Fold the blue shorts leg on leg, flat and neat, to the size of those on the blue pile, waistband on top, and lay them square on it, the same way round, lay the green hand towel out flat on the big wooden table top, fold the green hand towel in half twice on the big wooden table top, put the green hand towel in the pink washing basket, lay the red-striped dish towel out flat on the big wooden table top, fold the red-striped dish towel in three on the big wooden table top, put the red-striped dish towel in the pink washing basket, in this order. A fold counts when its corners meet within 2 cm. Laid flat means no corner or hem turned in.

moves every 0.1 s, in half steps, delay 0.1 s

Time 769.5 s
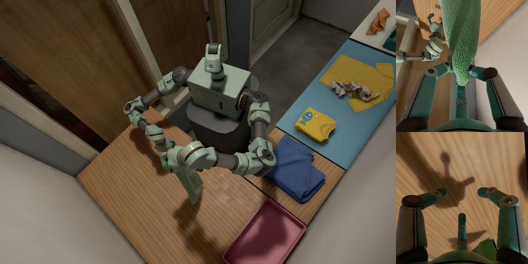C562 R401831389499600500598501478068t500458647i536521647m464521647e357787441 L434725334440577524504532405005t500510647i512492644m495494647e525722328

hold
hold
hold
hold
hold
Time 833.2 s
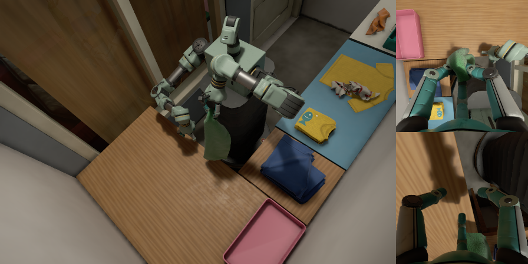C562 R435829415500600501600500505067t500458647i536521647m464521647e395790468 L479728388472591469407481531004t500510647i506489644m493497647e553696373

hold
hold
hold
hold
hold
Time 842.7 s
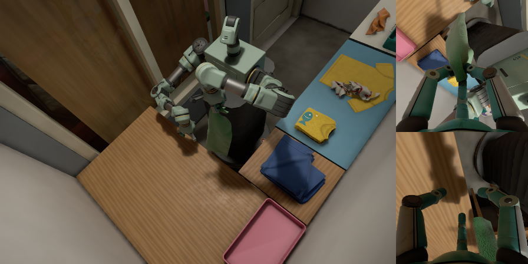C562 R435829415500600501600500505067t500458647i536521647m464521647e395790468 L486730397506600507429500570004t500510647i504489643m493497647e545695374

hold
L503504507
L505512509
L508526512502502498500
L510536512503502496500
L510548512505504497500
L510554512505504497500
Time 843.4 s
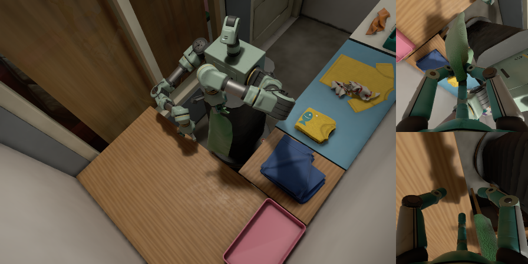C562 R435829415500600501600500505067t500458647i536521647m464521647e395790468 L487735399507599507430500571004t500510647i504489643m492497647e545698370

L508558512505504497500
L505558509
L503560505503502496500
L500560502
L500562502
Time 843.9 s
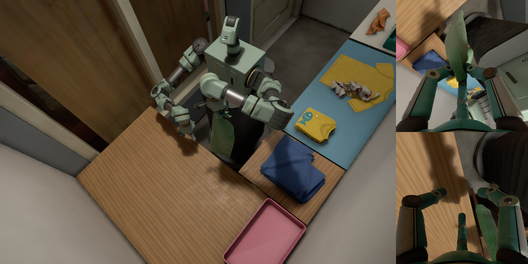C562 R435829415500600501600500505067t500458647i536521647m464521647e395790468 L488748400510599510431500573004t500510647i504489643m492497647e544707365

L498562502502500500500
L498562502
L498562500
L498562500500500498500
L498562500
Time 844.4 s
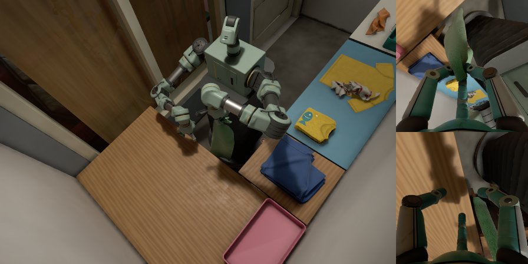C562 R435829415500600501600500505067t500458647i536521647m464521647e395790468 L488763399510599511431499573004t500510647i504489643m492497647e542715360

L496560499
L496560499502500500500
L496558497
L496558497
L495556495500500500500
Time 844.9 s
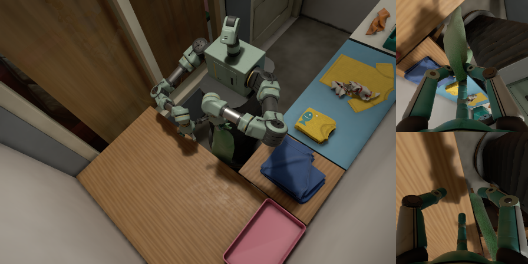C562 R435829415500600501600500505067t500458647i536521647m464521647e395790468 L487776399511599512431499573004t500510647i504489643m492497647e540724357

L495554495500498498500
L489554490
L486554487500496500500
L481554483498496500500
L479552478498496500500
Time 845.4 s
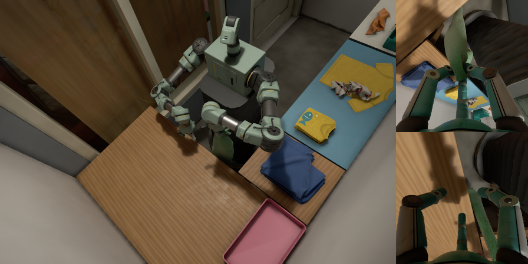C562 R435829415500600501600500505067t500458647i536521647m464521647e395790468 L484789396512598513430499571004t500510647i504489643m492497647e538732354

L476550476498496500500
L474550473
L470548471500496500500
L470548471
L470546471498496500500
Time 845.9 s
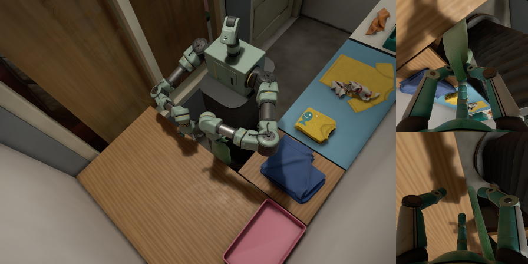C562 R435829415500600501600500505067t500458647i536521647m464521647e395790468 L479801390512598513428500569004t500510647i504489643m492497647e535738353

L470544471498496502500
L470540471498492500500
L471538469498490500500
L469536468498488500500
L469536466496486499500
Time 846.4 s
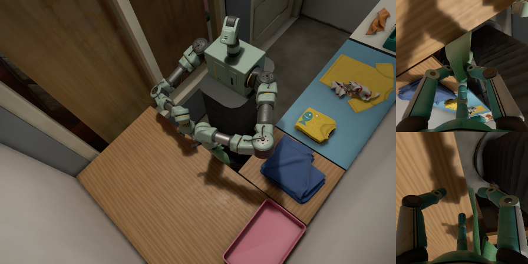C562 R435829415500600501600500505067t500458647i536521647m464521647e395790468 L472811383512598513424501565004t500510647i505489643m493497647e530744353

L467534466496486499500
L465534466498486500500
L464532463498488500500
L464532463498488500500
L466526464496488499500
